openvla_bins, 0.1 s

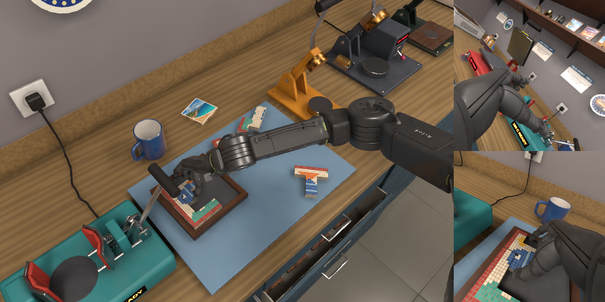R -105 93 917, -30 79 53, -70 -56 44, 43, tips 13 1 104, 13 77 105, 6 37 54, -8 34 48, -16 28 51. L -86 336 421, -25 -74 62, 97 -15 21, 81, tips 13 10 103, 18 -89 104, 3 -89 105, -11 -90 102, -24 -88 86. Base. Camera 1700, -1 -62 -79

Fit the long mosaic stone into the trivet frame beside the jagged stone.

133 123 131 132 123 117 185 128 127 128 128 129 128 128 128 129 128 128 129 128 128 128 128 128 128 128 128 128 255 128 128 128 128 128 128 128 128 128 128 128 128 128 128 128 128 128 128
